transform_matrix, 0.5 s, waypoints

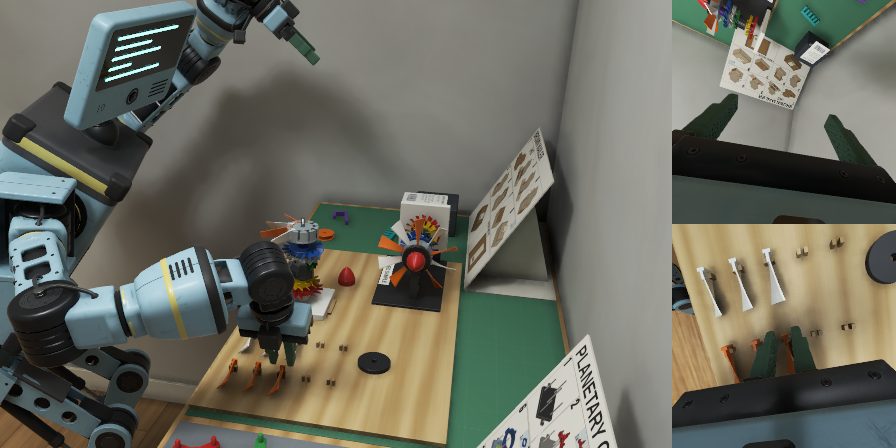R 517 -468 848, 11 33 -94, 95 -31 0, 19. L 603 48 1267, 71 0 -71, 0 100 0, 110. Base. Camera 493 -1432 1503, 11 91 -39, 99 -11 2
right matrix: 0.288 0.951 0.111 0.517 0.893 -0.309 0.329 -0.468 0.347 0.004 -0.938 0.848; gripper: 0.019
left matrix: -0.708 -0.002 0.707 0.603 -0.001 1.000 0.001 0.048 -0.707 0.000 -0.708 1.267; gripper: 0.110
base: 0.000 0.000 0.000

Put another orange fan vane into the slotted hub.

right matrix: 0.290 0.950 0.114 0.518 0.893 -0.311 0.325 -0.465 0.344 0.007 -0.939 0.838
left matrix: -0.707 -0.002 0.707 0.603 -0.001 1.000 0.001 0.048 -0.707 0.000 -0.707 1.267
